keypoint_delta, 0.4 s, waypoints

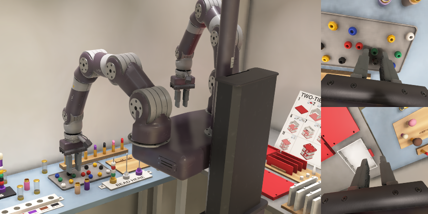R 122 661 1964, 0 100 -1, -93 0 -38, 26. L -295 858 1701, 1 100 0, -81 0 -59, 27. Base. Camera 902, 2 33 94, 100 -5 0

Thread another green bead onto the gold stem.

R500500500 L500524501498500501501500498
